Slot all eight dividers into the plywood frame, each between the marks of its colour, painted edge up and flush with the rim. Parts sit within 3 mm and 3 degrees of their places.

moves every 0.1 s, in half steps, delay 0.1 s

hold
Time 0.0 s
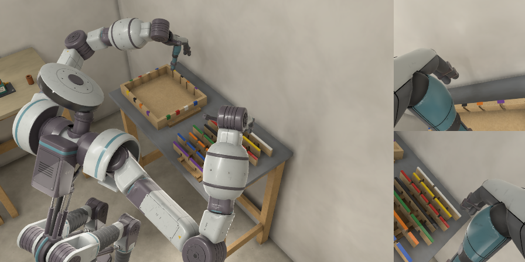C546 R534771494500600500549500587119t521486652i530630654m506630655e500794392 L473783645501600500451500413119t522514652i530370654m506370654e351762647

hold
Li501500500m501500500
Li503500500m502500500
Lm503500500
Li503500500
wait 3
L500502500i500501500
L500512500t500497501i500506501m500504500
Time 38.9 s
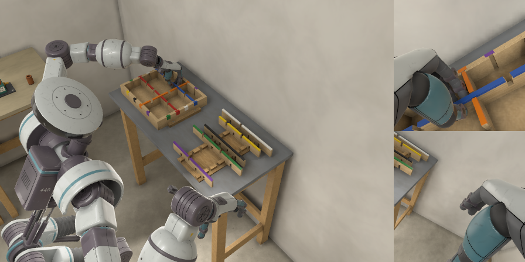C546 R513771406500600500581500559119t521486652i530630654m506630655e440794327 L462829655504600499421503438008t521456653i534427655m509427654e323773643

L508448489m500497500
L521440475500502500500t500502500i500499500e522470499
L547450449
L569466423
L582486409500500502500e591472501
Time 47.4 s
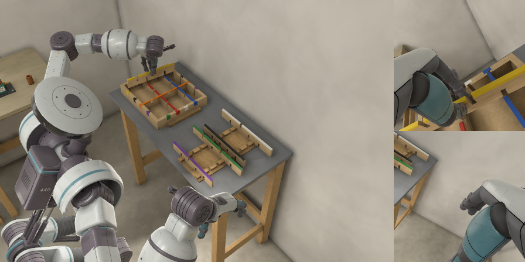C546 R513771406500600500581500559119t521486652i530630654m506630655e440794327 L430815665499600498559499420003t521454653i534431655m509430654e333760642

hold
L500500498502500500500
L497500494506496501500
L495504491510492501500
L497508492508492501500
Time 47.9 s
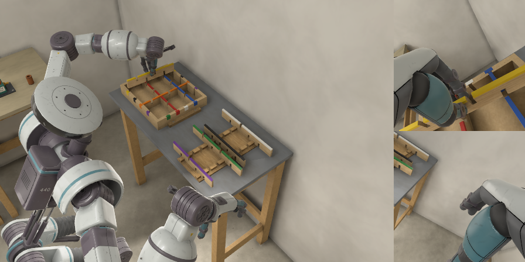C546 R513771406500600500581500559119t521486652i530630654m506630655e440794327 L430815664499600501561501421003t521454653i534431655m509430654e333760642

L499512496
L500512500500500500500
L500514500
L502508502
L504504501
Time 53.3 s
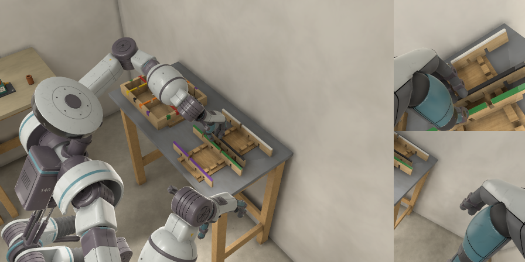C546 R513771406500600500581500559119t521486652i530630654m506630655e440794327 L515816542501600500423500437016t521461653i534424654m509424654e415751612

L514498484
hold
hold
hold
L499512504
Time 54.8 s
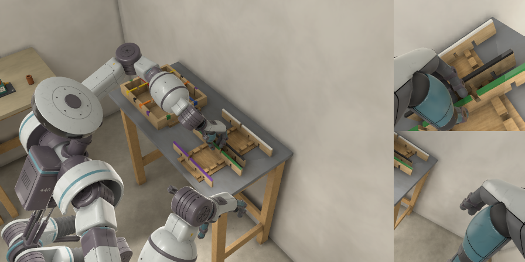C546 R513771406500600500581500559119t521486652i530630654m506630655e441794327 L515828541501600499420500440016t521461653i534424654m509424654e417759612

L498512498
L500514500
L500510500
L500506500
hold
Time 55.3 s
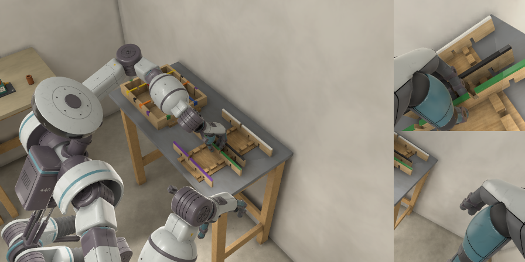C546 R513771406500600500581500559119t521486652i530630654m506630655e441794327 L514830540501600499420500440016t521461653i534424654m509424654e418760612

hold
L505500503i500501500m500501500
L509500507t500496500i500504500m500505500e503496495
Le501492496
Li500505500m500505500
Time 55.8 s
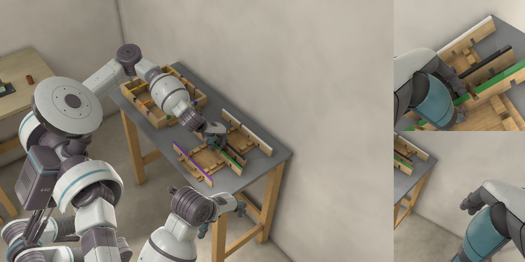C546 R513770406500600500581500559119t521486652i530630654m506630655e440794327 L516831541501600499420500440012t521459653i534426654m509426654e418760612

Lt500497500i500505500m500505500
Li500505500m500505500
Lt500502500i500505500m500499500
Lt501490497i498504498m500504497
L500500500t502478492i497509496m499509495
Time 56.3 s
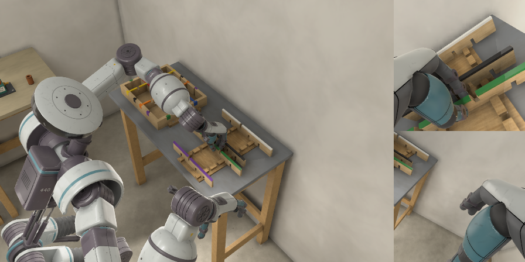C546 R513771406500600500581500559119t521486652i530630654m506630655e440794327 L516831541501600499420500440007t521458653i534431655m509430655e418759612

L500498500t504468487i497513494m499514493
L500484500t504471488
L500464500i497514494m499514493
L500440500
L495424505502506500500e482462503
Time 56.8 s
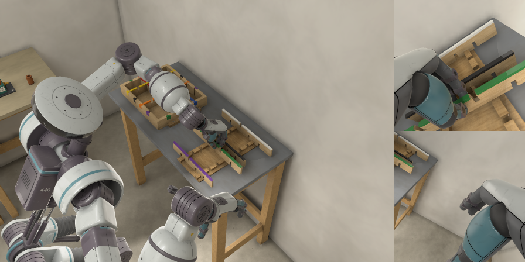C546 R513771406500600500581500559119t521486652i530630654m506630655e440794327 L516826541501600499420500440003t522454652i533431654m510431654e417758612

L475422524502524502500e444464535
L456430545500546502500e410480562
L442456559498560500500e385508582
L435482566498564500500e377528583
L435498566498566500500e380542574
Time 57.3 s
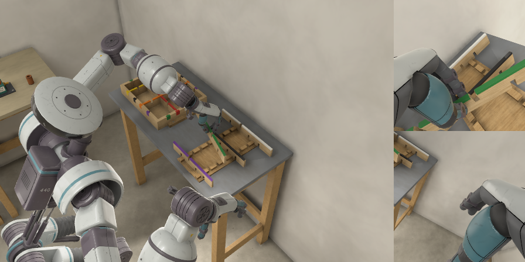C546 R512771406500600501581500559119t521486652i530630654m506630655e440794327 L506809551501600500404501471003t522454652i533431654m510431654e401752623

L437500564498568502500e386548563
L434502562498568502500e391548553
L435502564498568500500e397550544
L435502566498568500500e412550533
L437498568498568500500
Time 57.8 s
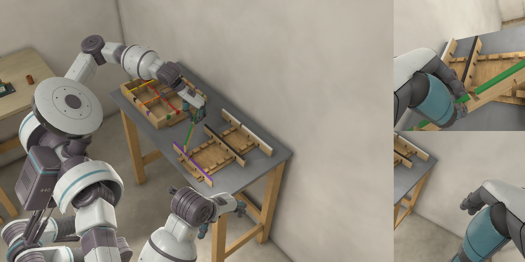C546 R513771406500600501581500559119t521486652i530630654m506630655e441794327 L489809568501600500405500532003t522454652i533431654m510431654e372764639

L437502564498566502500
L437502564500566502500
L437502564500568502500e465538509
L435502564498568502500e475528506
L435502564498568502500e482524505
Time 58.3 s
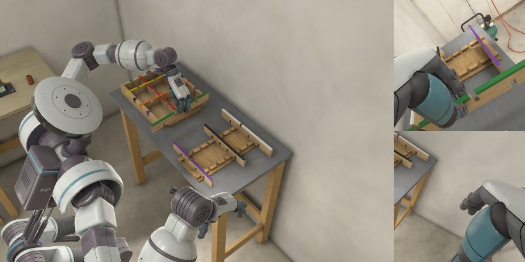C546 R513771406500600501581500559119t521486652i530630654m506630655e440794327 L472809585501600501441500581003t522454652i533431654m510431654e356776643

L437502564500568502500e492516501
L437500564503568504500t503473489m498514493
L437498564501568504500
L435504564501568504500
L437504566500568502500e500500500
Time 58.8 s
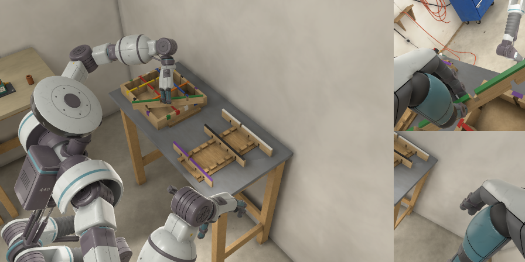C546 R512771406500600500581500559119t521486652i530630654m506630655e440794327 L455809602502600500498500600003t521454652i533431654m510431654e352781644

L437502566502568502500
L436500562503566504500
L447500552503554504500e496486501
L458502543503544504500e490460499
L463502538503540504500e483426496
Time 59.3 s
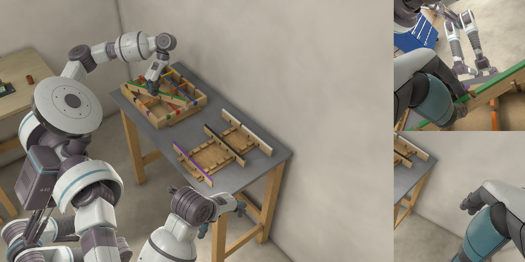C546 R513771406500600500581500559119t521486652i530630654m506630655e440794327 L440810618503600499551499586003t522454652i533431654m510431654e350780644

L463502538502540502500e478404489
L459508540500542502500e474400486
L463514534500536500500e480422487
L473526524500524502500e485460492
L486522514502514502500
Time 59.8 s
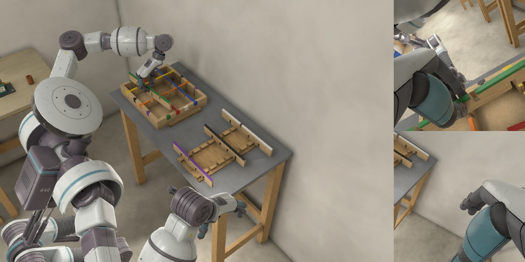C546 R512770406500600501581500559119t521486652i530630654m506630655e440794327 L430812627502600498577499563003t521454652i533431654m510431654e345760642

L495514507
hold
hold
hold
L500502500
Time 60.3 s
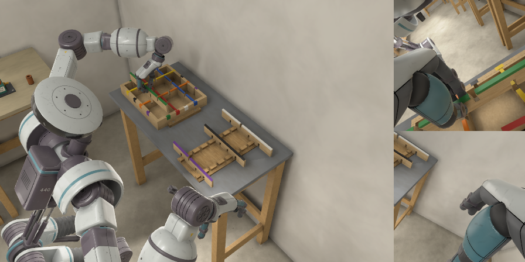C546 R513771406500600500581500559119t521486652i530630654m506630655e440794327 L429814629501600499580499560003t521454652i533431654m510431654e344758642

L498508500498502502500
L498512500
L500512500498502502500
L500512500
L500514500
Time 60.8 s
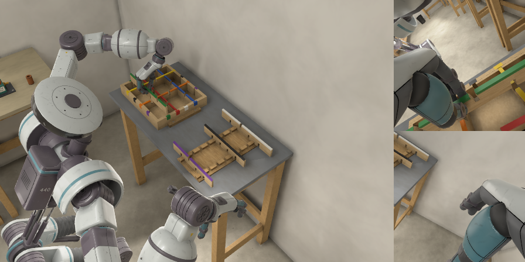C546 R513771406500600500581500559119t521486652i530630654m506630655e440794327 L429817629500600498581501559003t521454652i533431654m510431654e345759642

L498512502
hold
L498504502
L500508500502500502500
L500512500
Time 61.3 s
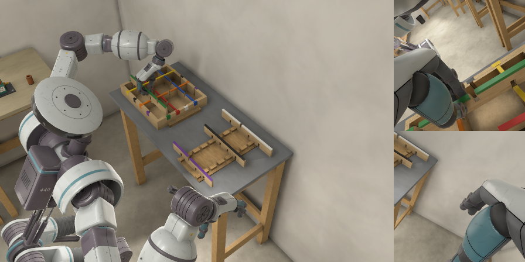C546 R513771406500600500581500559119t521486652i530630654m506630655e440794327 L428819629500600498581501559003t522454652i533431654m510431654e345761642

L502516498502500502500
L500522500
L500526500
L500526500
L500526500
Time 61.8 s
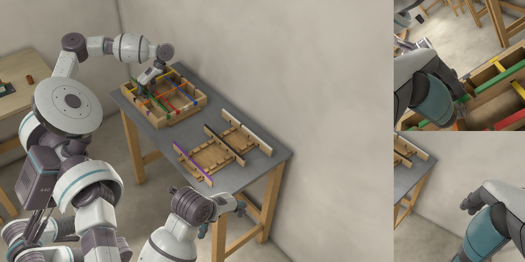C546 R513771406500600500581500559119t521486652i530630654m506630655e440794327 L429825629499600500581501559003t522454652i533431654m510431654e345763643

L500524500
L500520500
L500514500
L500508500
L500504500
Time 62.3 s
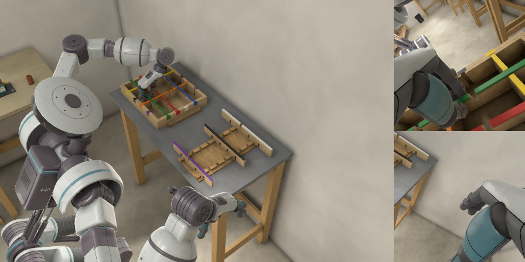C546 R513771406500600500581500559119t521486652i530630654m506630655e440794327 L429831629499600500581501559003t522454652i533431654m510431654e346766643

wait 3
Lt502486495i499507497m499507497
L500498500t501500500i500501500m500501500
Lt500501500i500499500m500499500
L500498500
L500496500t500500499i500499499m500499499
L500492500i500499500
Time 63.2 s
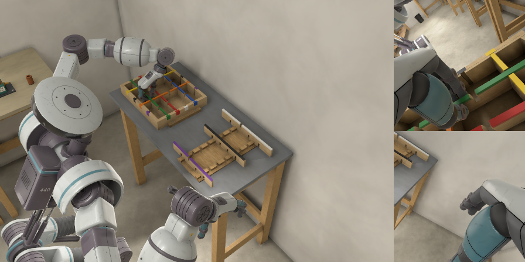C546 R513771406500600500581500559119t521486652i530630654m506630655e440794327 L429831629499600500581501559007t522457653i533429655m510430654e346766643

L500480500t500503500i500496500m500497500
L502466498500498500500m500496500
L506446489500490500500i500498500m500497500e499478496
L515434476500478500500i500499500m500497500e501468494
L529444451500460500500i500499500m499498500e507476495
